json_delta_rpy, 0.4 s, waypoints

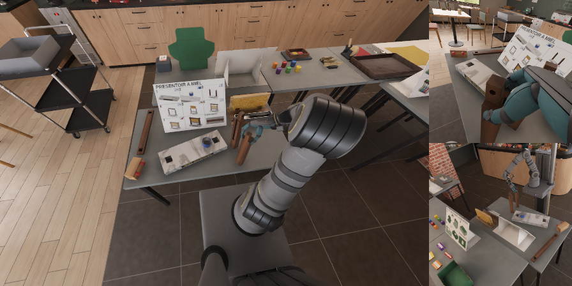R 346 -53 246, -35 45 -82, 79 62 0, 37, tips 13 13 105, 18 63 106, 4 63 105. Base. Camera 9 148 771, 54 -8 -84, -15 -99 0

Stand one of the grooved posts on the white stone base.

{"arm": {"position": {"x": -0.3, "y": 0.1, "z": 20.4}, "grip": 0.25, "thumb": {"thumb_x": 2.2, "thumb_y": 24.8, "thumb_z": -6.2}, "index": {"index_x": -0.8, "index_y": -16.3, "index_z": -4.0}, "middle": {"middle_x": 0.0, "middle_y": -8.7, "middle_z": -2.3}}, "base": {"forward": -0.1, "left": -0.1, "turn_left": 0.0}}
